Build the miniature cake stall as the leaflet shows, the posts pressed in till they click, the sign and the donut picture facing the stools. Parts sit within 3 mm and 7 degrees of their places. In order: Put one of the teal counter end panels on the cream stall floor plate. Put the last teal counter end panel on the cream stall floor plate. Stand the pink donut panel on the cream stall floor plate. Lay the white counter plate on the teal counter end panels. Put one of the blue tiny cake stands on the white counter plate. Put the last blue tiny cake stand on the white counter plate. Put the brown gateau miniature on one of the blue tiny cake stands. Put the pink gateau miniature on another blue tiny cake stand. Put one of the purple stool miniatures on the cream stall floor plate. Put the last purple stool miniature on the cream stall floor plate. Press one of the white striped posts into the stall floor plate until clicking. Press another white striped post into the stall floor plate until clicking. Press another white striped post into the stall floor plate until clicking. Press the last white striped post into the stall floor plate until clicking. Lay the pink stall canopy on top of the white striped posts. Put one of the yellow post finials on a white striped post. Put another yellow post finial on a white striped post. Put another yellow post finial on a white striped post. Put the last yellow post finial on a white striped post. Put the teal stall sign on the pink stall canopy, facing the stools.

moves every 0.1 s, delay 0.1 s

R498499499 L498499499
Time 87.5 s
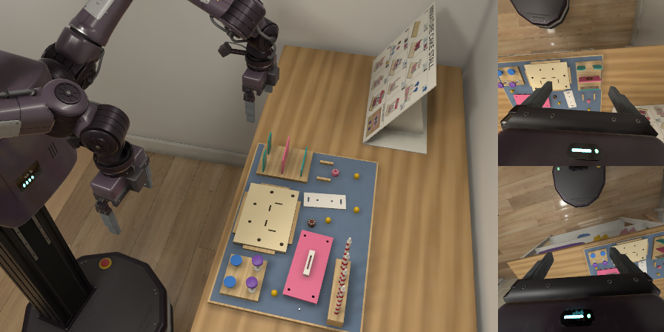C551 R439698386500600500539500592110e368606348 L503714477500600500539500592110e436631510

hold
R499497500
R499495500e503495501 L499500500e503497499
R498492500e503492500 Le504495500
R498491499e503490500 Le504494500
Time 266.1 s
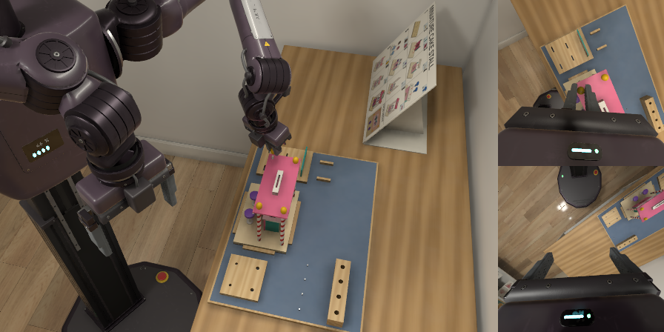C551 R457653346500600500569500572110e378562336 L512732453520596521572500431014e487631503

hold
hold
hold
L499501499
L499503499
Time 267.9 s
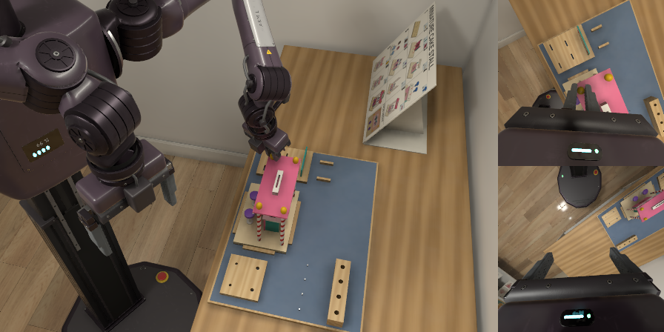C551 R457653346500600500569500572110e378562336 L512737453520596521572500431014e489632502

hold
hold
hold
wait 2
L499493500
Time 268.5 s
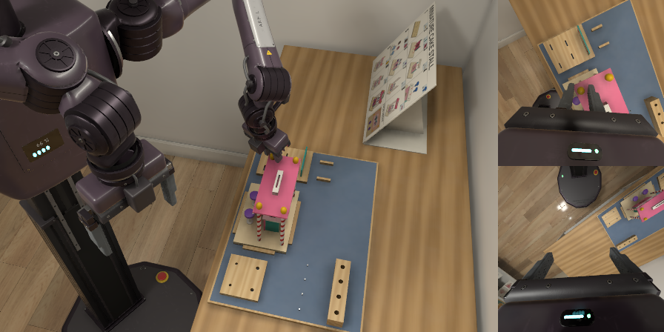C551 R457653346500600500569500572110e378562336 L512737453520596521572500431026e490632502

L499486500
L498484500
L499484501500499500500
L502486504499498501500
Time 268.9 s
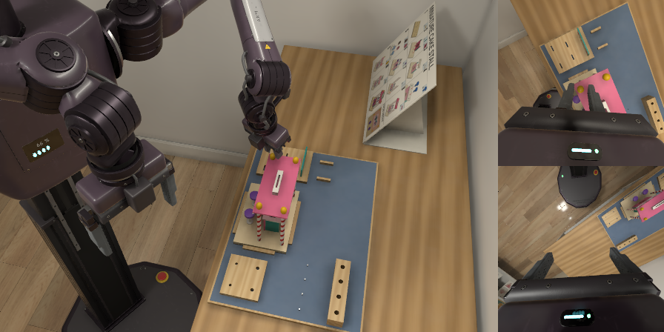C551 R457653346500600500569500572110e378562336 L512732453520596521572500431026e488631503

L505490507498496501497
L510495512497492502500
L514499517496489504500
L518506520494488504500
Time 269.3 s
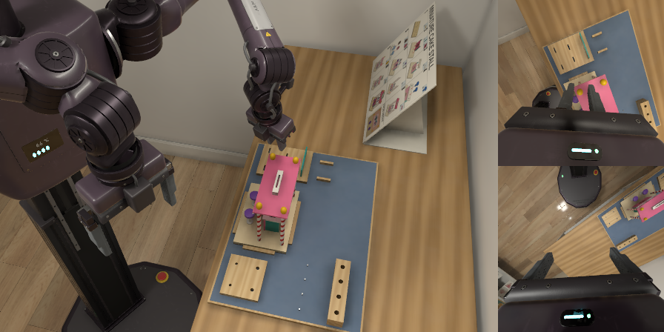C551 R457653346500600500569500572110e378562336 L515728457517597520577500436026e483630506

L519513521493487504500
L519521522493487504497
L520528522493486503500
L520532522493486502500e509505496
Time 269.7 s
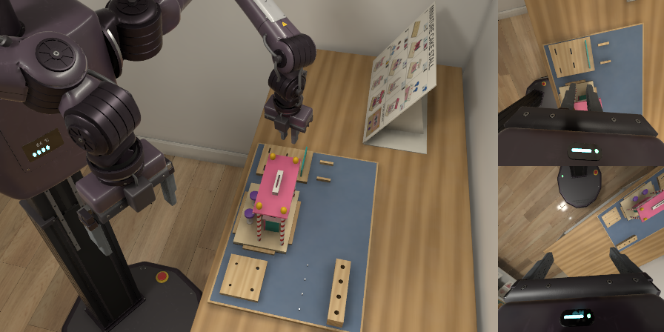C551 R457653346500600500569500572110e378562336 L523734466506599513588500452020e480629508

L519533521493487502500e513507494
L517533518494489502500e517506490
L514533514495491501500
L508532510497494500500
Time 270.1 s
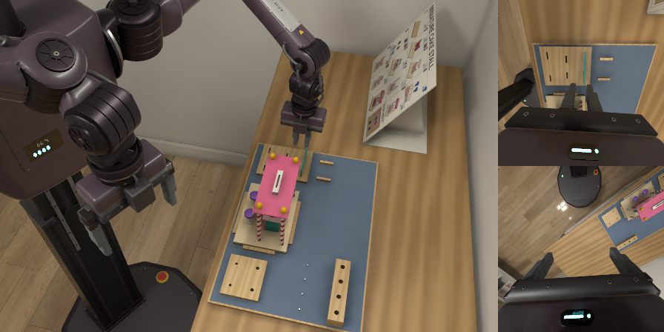C551 R457653346500600500569500572110e378562336 L532749475501600503596500470020e485631505

L504530505498497500500
L500523502
L498514500
L498506500
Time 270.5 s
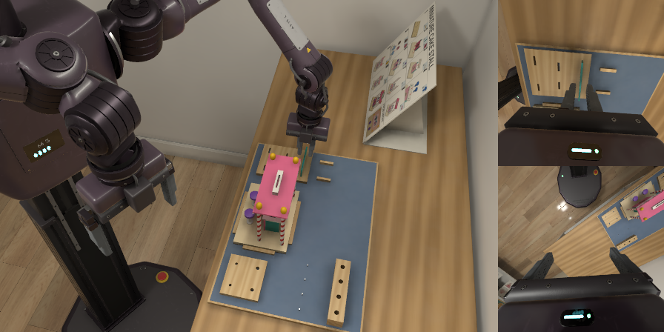C551 R457653346500600500569500572110e377562336 L535763478499600500597501476020e493634499

hold
hold
hold
L499509499
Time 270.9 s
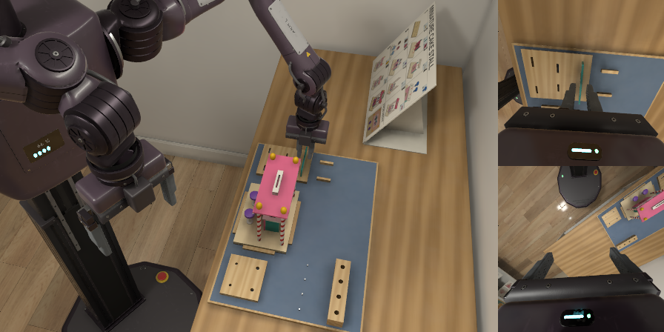C551 R457653346500600500569500572110e377562336 L535765478500600500597500476020e494634498

L499518499
L499517500
L498512500
L498506500500500499500
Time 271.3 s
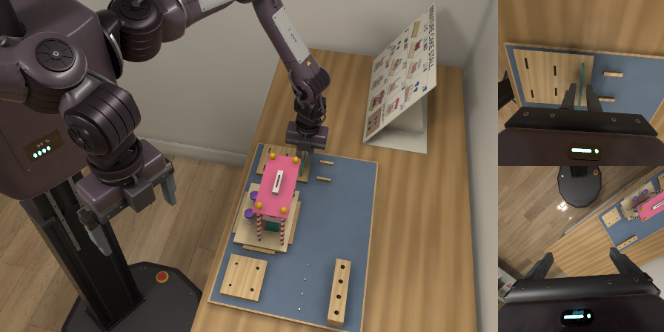C551 R457653346500600500569500572110e378562336 L535771478499600500597500476020e498637493

hold
hold
L499498500500500500480
hold
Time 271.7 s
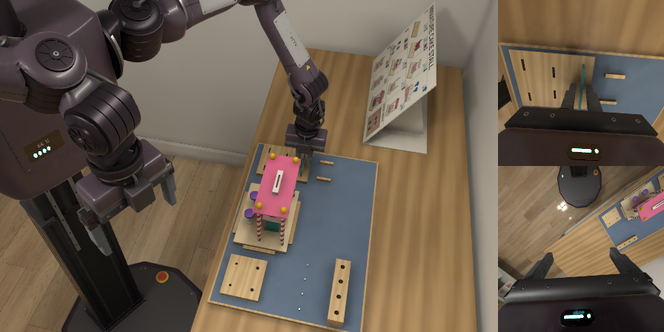C551 R457653346500600500569500572110e377562336 L535772478500600500597500476020e499637492

hold
hold
hold
hold
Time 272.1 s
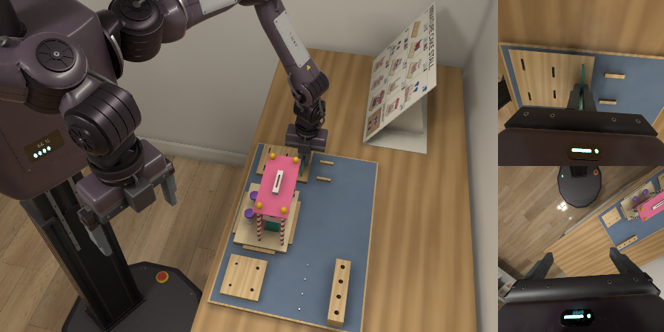C551 R457653346500600500569500572110e378562336 L535772478500600500597500476003e499637492

hold
hold
L499492500
L499483500
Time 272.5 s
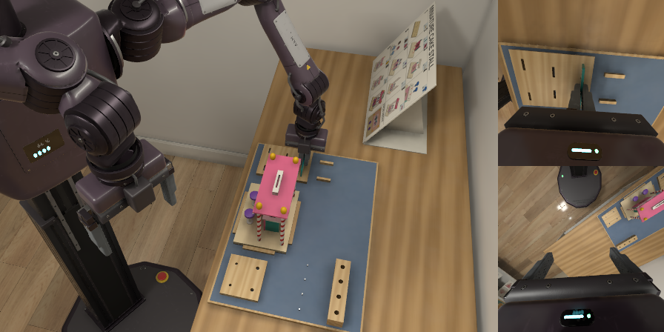C551 R457653346500600500569500572110e377562336 L535772478500600500597500476003e499637492

L498473500
L498466500e483488517
L499462498e483487515
Re505498499 L499461495e484489513
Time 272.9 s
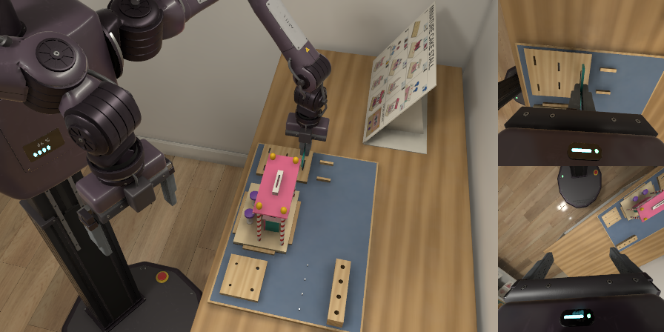C551 R457653346500600500569500572110e378562336 L535760478500600500597500476003e492633499

L501462487
L503463477
L503464466
L501465460
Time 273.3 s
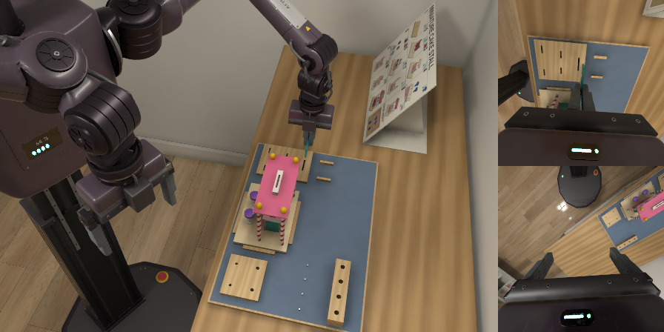C551 R457653346500600500569500572110e378561336 L536743470500600500597499476003e486629504

L497466457
L492467457
L485472457
L479478458
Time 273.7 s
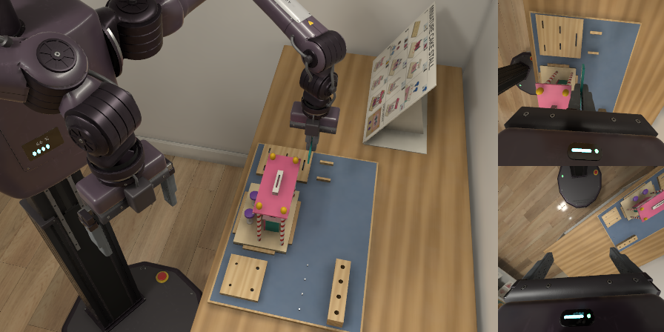C551 R457653346500600500569500572110e378561336 L535729452501600500597499476003e488630502

L472487462
L466495467
L464502475
L467506481
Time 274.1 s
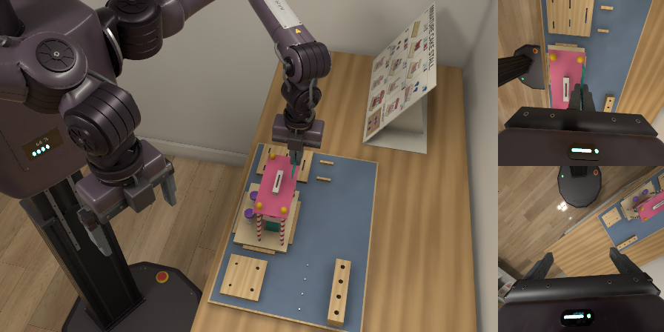C551 R457653346500600500569500572110e378561336 L522724436500600500597500476003e493631499

L476508489
L485508494
L493506498
L497504499
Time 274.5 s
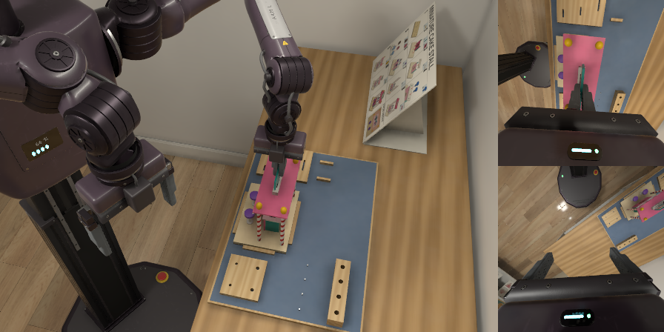C551 R457653346500600500569500572110e378561336 L514728431500600500597500476003e495631497

hold
hold
hold
L499501500
L499503500
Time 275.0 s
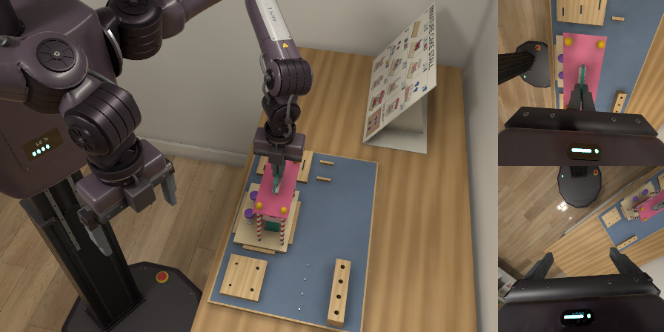C551 R457653346500600500569500572110e378561336 L514729431500600500597500476003e495631497

L499503500
L499503500
L498503500
L498503500
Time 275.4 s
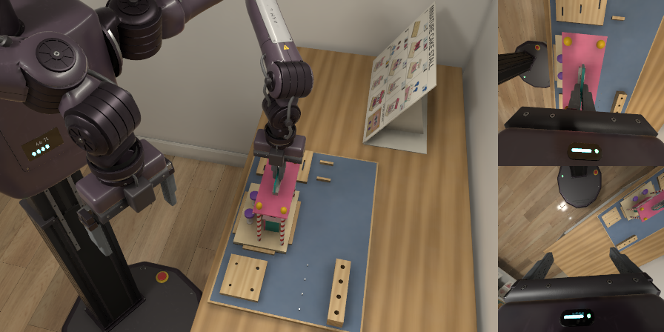C551 R457653346500600500569500572110e378561336 L514731431500600500597500476003e496631496

hold
hold
hold
L499501500
L499503500
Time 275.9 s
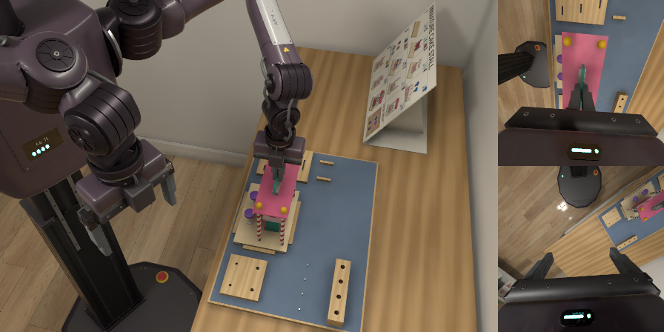C551 R457653346500600500569500572110e378561336 L514732431500600500597500476003e496632496

hold
L498501500500500500512
hold
hold
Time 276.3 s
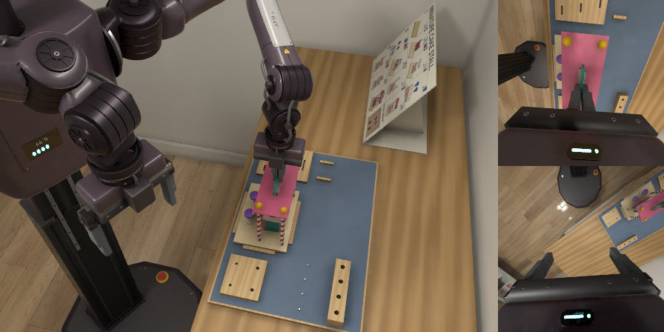C551 R457653346500600500569500572110e378561336 L514733431500600500597500476003e496632496

L499500500
hold
hold
hold
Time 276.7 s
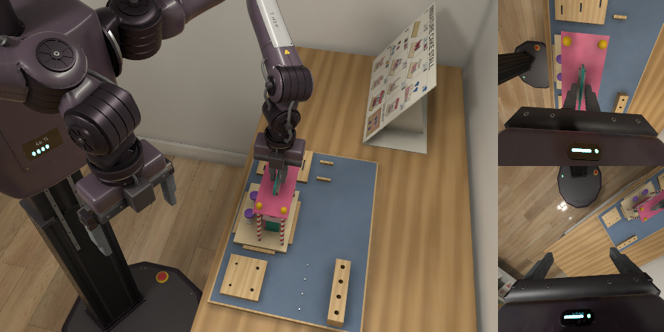C551 R457653346500600500569500572110e378561336 L514733431500600500597500476015e496632496

hold
L498493500
L498486500
L499481500
L499480501e495502505
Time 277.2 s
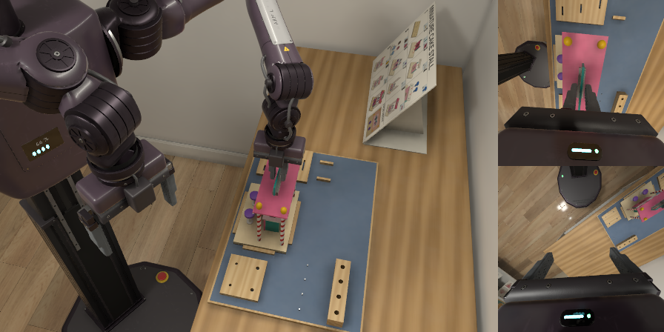C551 R457653346500600500569500572110e378561336 L514730431500600500597500476015e496631496

L498483503
L499488507500500500508
L500491516
L501493525500500500540
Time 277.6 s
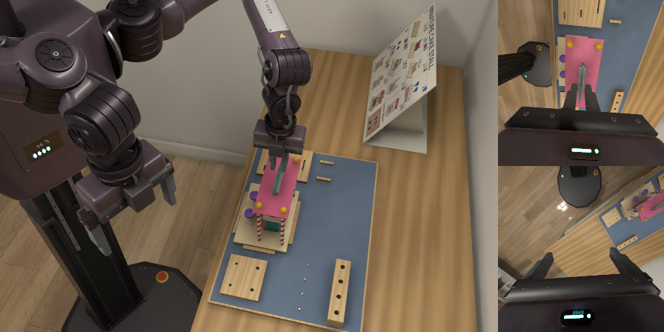C551 R457653346500600500569500572110e378562336 L514723433500600500597500476015e492631499

L501494535
L501495541500500500540
L501495544500500500540e468484517
L502495544500500500540
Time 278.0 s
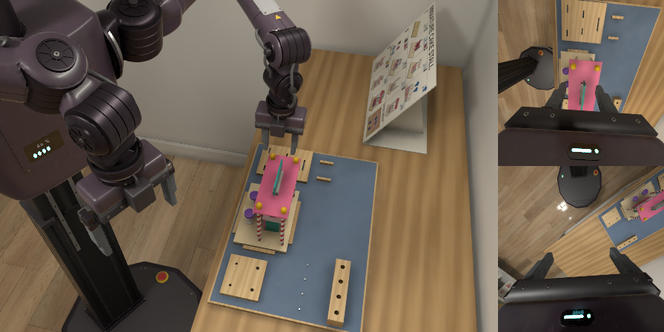C551 R457653346500600500569500572110e378562336 L515721447500600500597500476064e480628508

L503496544500500499532
L503496544
L502495544
L502495543
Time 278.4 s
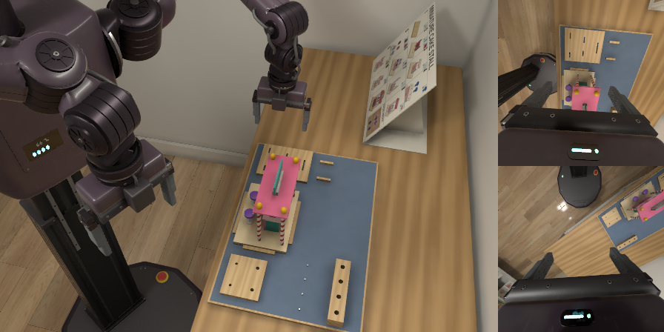C551 R457653346500600500569500572110e378562336 L517719467500600499597500476110e466621513

L501495539
L501496532e487496502
L500497521e493500501
L500497512
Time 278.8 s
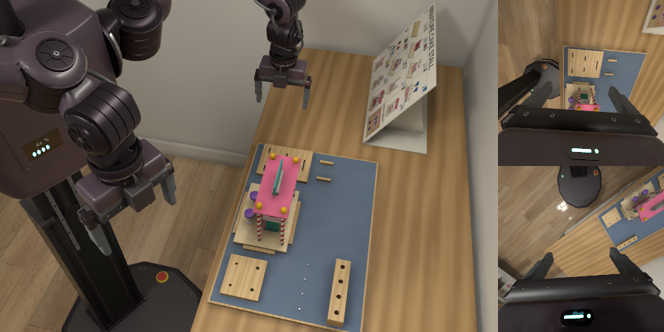C551 R457653346500600500569500572110e378562336 L518718485500600499597500476110e457618515

hold
L499499501
hold
hold
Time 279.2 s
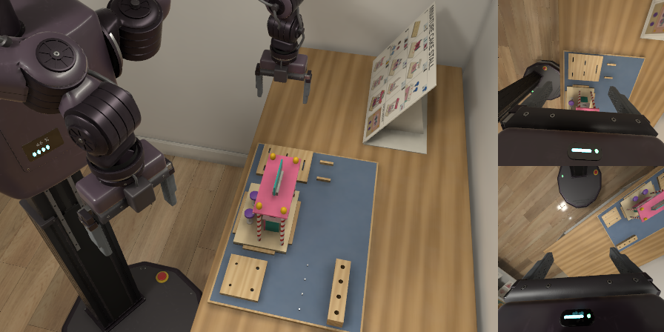C551 R457653346500600500569500572110e378562336 L518717487500600499597499476110e456618515

hold
hold
hold
hold
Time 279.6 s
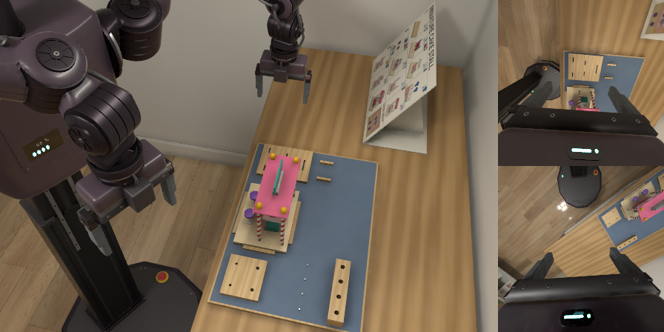C551 R457653346500600500569500572110e378562336 L518717487500600500597500476110e456618515

hold
hold
